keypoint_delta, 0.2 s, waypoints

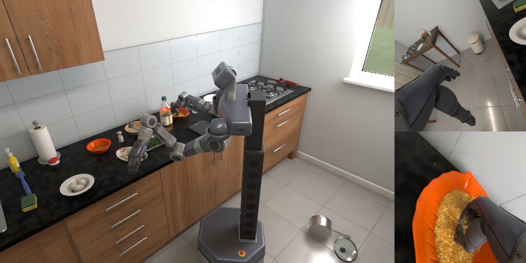R -238 980 1998, 0 100 0, -71 0 70, 0, tips 17 35 106, 19 54 108, 7 44 65, -10 41 58, -21 41 52. L -345 792 1060, -2 100 2, 48 -1 88, 96, tips 15 12 123, 21 -106 124, 4 -106 125, -13 -107 122, -28 -104 102. Base. Camera 982, -2 50 87, 100 4 0

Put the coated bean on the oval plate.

R492500506499501501499501501t501504498i501496498m500501499r499501499l500500500 L500500500500500500500500500 B500500500
